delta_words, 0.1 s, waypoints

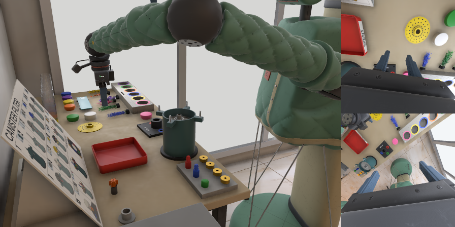R -64 22 1181, 0 100 0, -2 0 100, 110. L -253 351 1022, 1 100 0, -28 1 96, 45. Base. Camera 481, 0 37 93, 100 1 0

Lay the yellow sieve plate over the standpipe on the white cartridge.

R right 1 away 1 tipaway 0 L left 80 down 60 away 40 tipaway 1 tipleft 1 B500500500
